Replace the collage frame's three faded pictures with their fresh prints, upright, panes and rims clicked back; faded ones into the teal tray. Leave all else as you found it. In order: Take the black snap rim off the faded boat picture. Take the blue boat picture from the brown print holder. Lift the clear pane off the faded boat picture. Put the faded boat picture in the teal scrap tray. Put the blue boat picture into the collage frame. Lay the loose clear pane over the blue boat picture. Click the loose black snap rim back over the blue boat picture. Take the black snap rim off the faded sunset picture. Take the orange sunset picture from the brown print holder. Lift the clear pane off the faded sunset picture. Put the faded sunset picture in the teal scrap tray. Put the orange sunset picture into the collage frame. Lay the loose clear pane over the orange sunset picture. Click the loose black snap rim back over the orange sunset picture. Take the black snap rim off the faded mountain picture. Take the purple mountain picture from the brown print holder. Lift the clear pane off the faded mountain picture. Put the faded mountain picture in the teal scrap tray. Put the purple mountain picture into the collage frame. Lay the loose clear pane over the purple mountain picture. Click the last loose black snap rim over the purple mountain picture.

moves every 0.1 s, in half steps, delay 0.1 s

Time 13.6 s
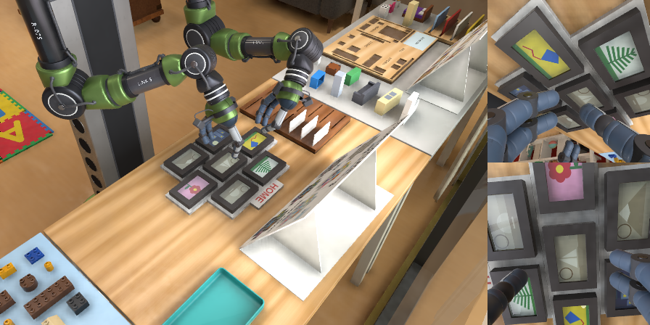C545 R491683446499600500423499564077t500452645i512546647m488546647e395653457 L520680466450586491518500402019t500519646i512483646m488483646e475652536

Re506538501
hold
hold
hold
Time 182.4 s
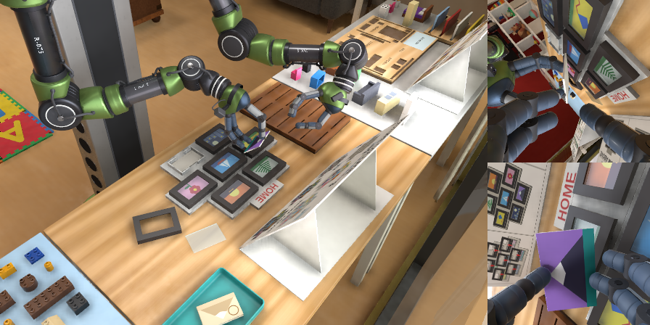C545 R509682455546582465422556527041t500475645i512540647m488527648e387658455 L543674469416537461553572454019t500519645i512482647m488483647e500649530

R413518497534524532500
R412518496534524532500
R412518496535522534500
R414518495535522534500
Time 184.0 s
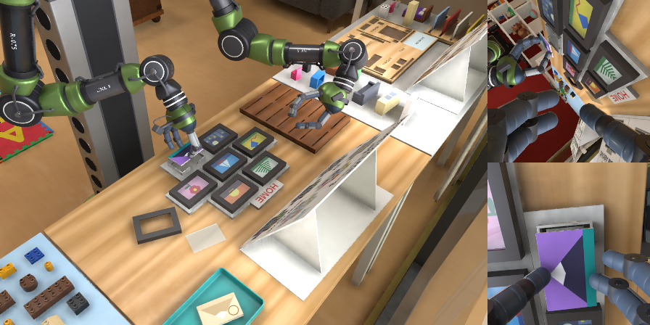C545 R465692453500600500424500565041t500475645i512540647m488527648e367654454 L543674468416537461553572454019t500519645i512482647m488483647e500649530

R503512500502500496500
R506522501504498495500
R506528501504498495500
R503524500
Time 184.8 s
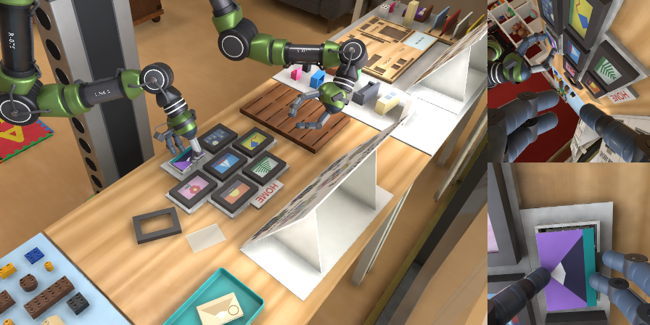C545 R465697453503600502423501564041t500475645i512540647m488527648e365654454 L543674468416537461553572454019t500519645i512482647m488483647e500649530

R493504500499500506500
R497506500498500511500
R501510502498500517500
R503512500496500518500
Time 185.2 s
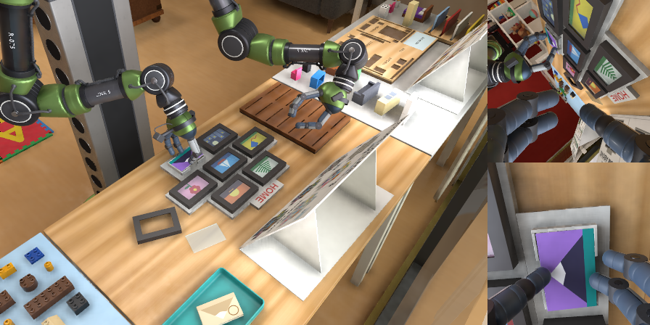C545 R465698453498600501423498564041t500475645i512540647m488527648e367654454 L543674468416537461553572454019t500519645i512482647m488483647e500649530

R501512502
hold
R498502501500500503500
hold
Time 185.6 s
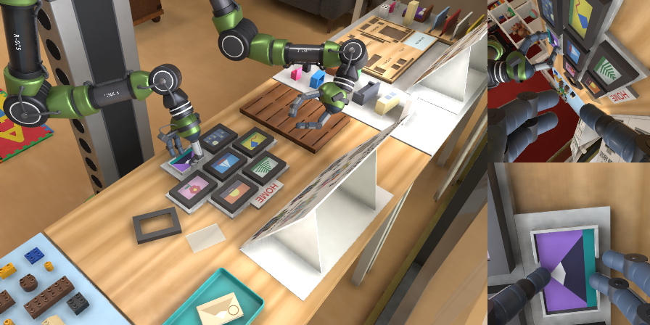C545 R465699453492600500424494564041t500475645i512540647m488527648e371655454 L543674468416537461553572454019t500519645i512482647m488483647e500649530

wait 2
Rt500501500m500497499
Rt500499500m500499500
Rt500498500i500502500m500502500
R498500501t500497500i500503500m500503500
R498496501t500495500i500505500m500505500
R498488501t500488501i500508500m500513499
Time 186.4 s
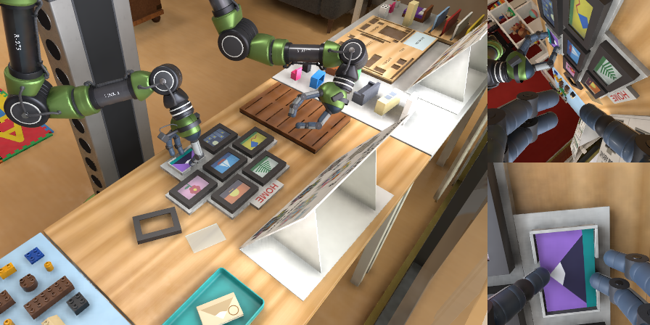C545 R465699453492600500424494564046t500473645i512542647m488529648e371655454 L543674468416537461553572454019t500519645i512482647m488483647e500649530

R498478501t500484501m500513499
R499470498t500490501i500502500m500509499
R502462489500502500500t500496500i500497500m500503499
R505458474500506500500i500495500
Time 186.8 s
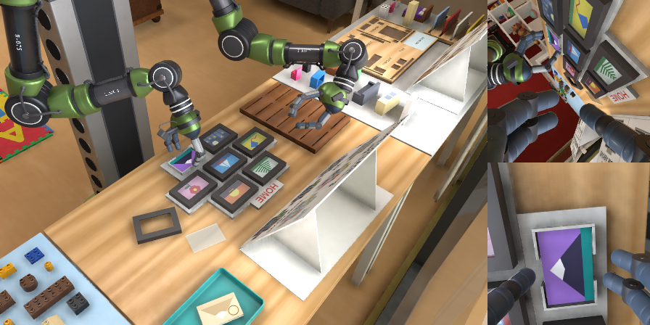C545 R465695453492600500424494564067t500459646i512547647m488540647e372655455 L543674468416537461553572454019t500519645i512482647m488483647e500649530

R513462443499510498500i500493500
R521468414500514497500i500494500m500499500
R528478390499518496500
R530484376499522496500
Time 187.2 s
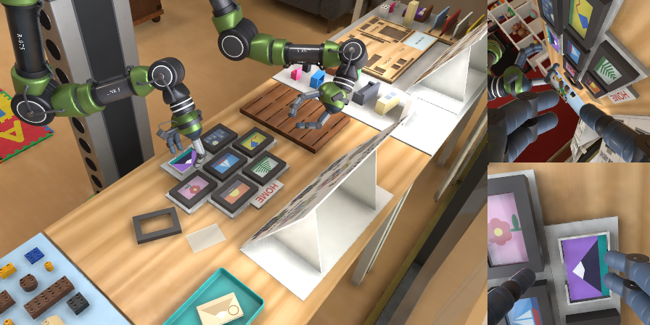C545 R468690442493600501428494569063t500460645i512540647m488539647e376656458 L543674468416537461553572454019t500519645i512482647m488483647e500649530

R531490367496522495500
R531496365496524495500
R531502365496522495500
R531506365499524496500
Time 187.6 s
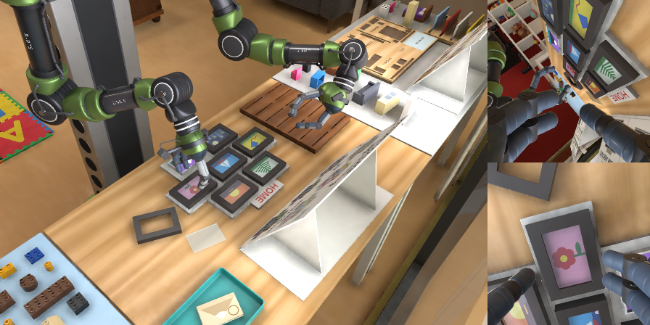C545 R474689421496600501437496578062t500460645i512539647m488539647e387658460 L543674468416537461553572454019t500519645i512482647m488483647e500649530

R531508367498522494500
R529510371496522495500
R525512386496520495500
R523512403498516497500
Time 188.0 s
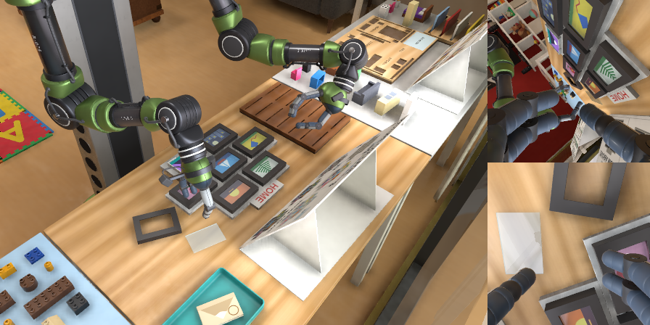C545 R479691400498600502447498585062t500460645i512539647m488539647e398658455 L543674468416537461553572454019t500519645i512482647m488483647e500649530

R516508428498512497500
R512504449499508498500
R506502471
hold
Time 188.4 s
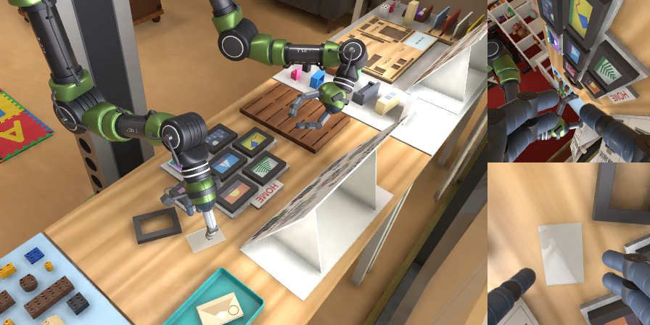C545 R482692391499600501452498587062t500460645i512539647m488539647e403657451 L543674468416537461553572454019t500519645i512482647m488483647e500649530

hold
hold
hold
R498512501
R498526501
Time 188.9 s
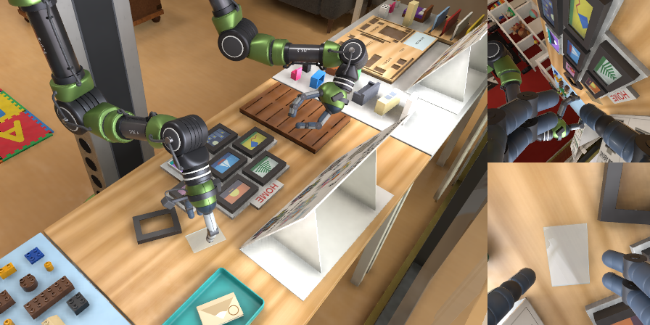C545 R482692390499600501452499588062t500460645i512539647m488539647e404657451 L543674468416537461553572454019t500519645i512482647m488483647e500649530

R498540501
R498544501499500498500
R498542501
R498536501
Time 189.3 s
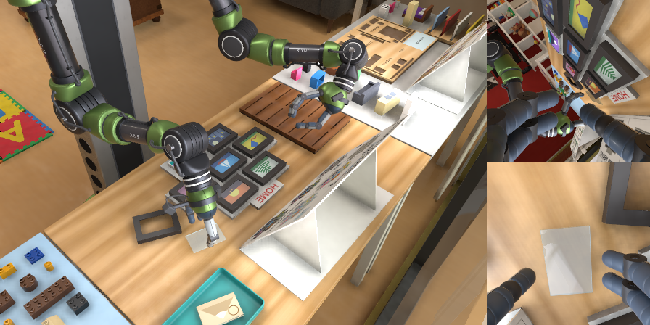C545 R482699390500600501452499588062t500460645i512539647m488539647e402658452 L543674468416537461553572454019t500519645i512482647m488483647e500649530

R498528501
R498520501
R498512501
hold
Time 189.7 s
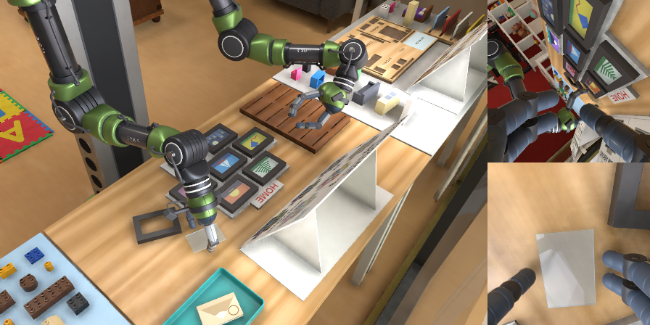C545 R482703390500600501452499588062t500460645i512539647m488539647e402658452 L543674468416537461553572454019t500519645i512482647m488483647e500649530

hold
hold
hold
Rt500516500m500482500
hold
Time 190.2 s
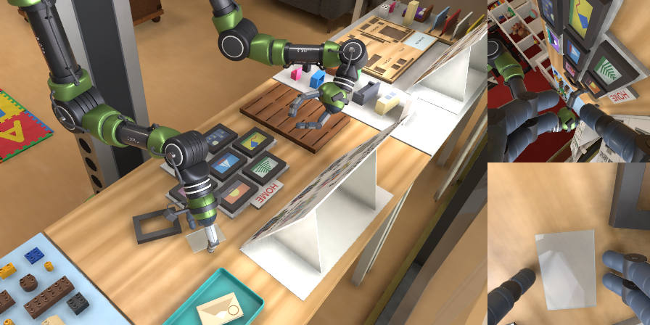C545 R482703390500600501452499588058t500462646i512539647m488536647e402658452 L543674468416537461553572454019t500519645i512482647m488483647e500649530

hold
Rt500508500m500490499
Rt500509499m500488498
Rt500511498m500485496
Rt500513497m500481495
Rt500515496m500477493
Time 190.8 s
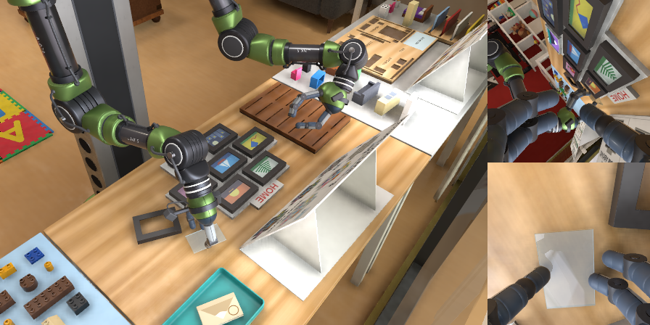C545 R482703390500600501452499588042t500474646i512539647m488526648e402658452 L543674468416537461553572454019t500519645i512482647m488483647e500649530

Rt500516495m500474491
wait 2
R497496500
R497490500
R497480500
R498468501
R496454505
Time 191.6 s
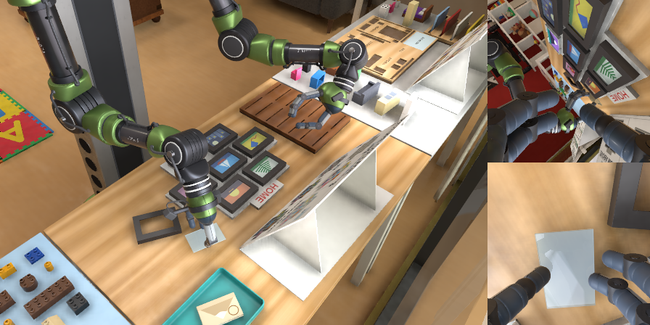C545 R482701390500600501452499588042t500474646i512539647m488526648e402658452 L543674468416537461553572454019t500519645i512482647m488483647e500649530

R495442514500498500500
R488442544500494500500
R479450578500488500500
R470464610500482500500
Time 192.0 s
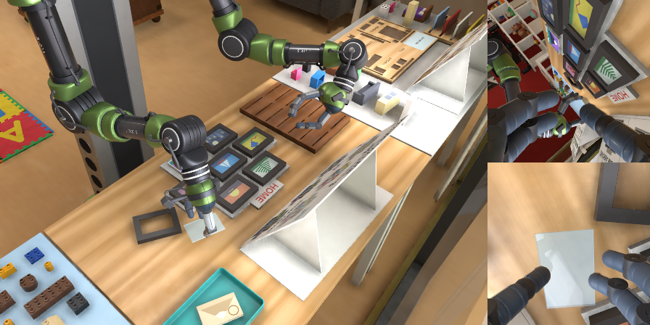C545 R481692395500600500450500586042t500474646i512539647m488526648e400658454 L543674468416537461553572454019t500519645i512482647m488483647e500649530

R464474626500478500500
R460486634502476499500
R460494637503476500500
R461500639503476500500
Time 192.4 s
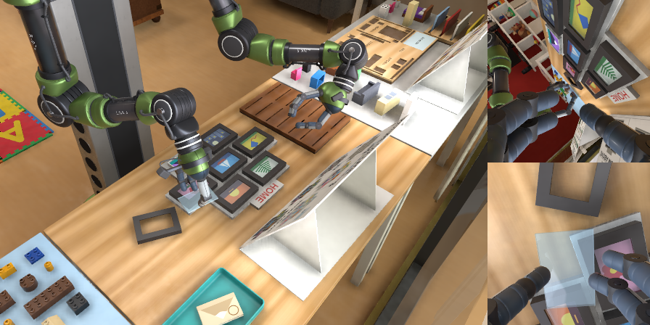C545 R475689415500600500439500580042t500474646i512539647m488526648e387658460 L543674469416537461553572454019t500519645i512482647m488483647e500649530

R461504639503476500500
R462508636502476499500
R462512633502478499500
R467514619502480499500
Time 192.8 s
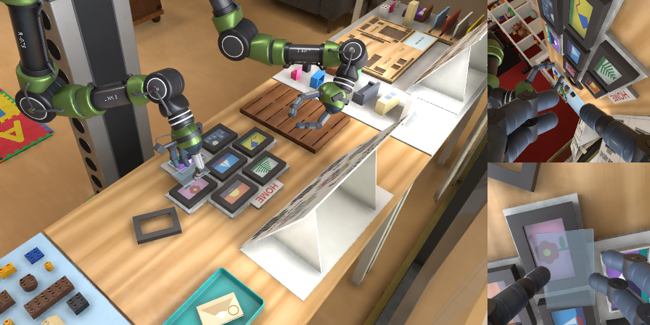C545 R469690437500600500430500571042t500474646i512539647m488526648e373656460 L543674468416537461553572454019t500519645i512482647m488483647e500649530

R469514603503482500500
R477510577503486500500
R483508555
R489504533
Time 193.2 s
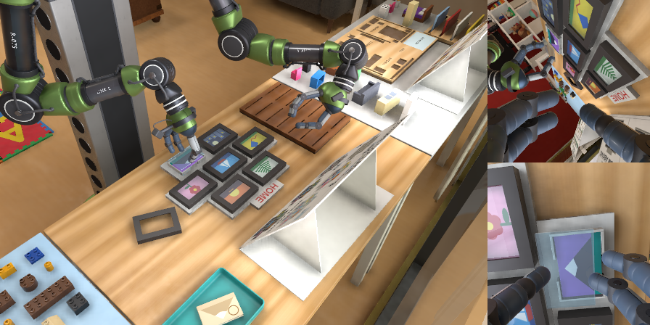C545 R465692451500600501424500565042t500474646i512539647m488526648e367654455 L543674468416537461553572454019t500519645i512482647m488483647e500649530

R495502516502498499500
hold
hold
hold
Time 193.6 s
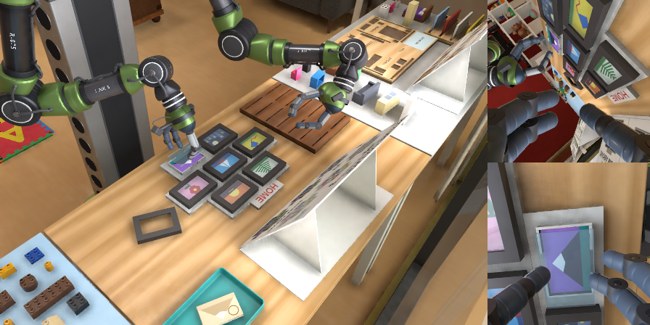C545 R464692453501600501424500564042t500474646i512539647m488526648e367654454 L543674468416537461553572454019t500519645i512482647m488483647e500649530

R501510502502498489500
R504518502503498480500
R501524502503498480500
R500522500
R497516500
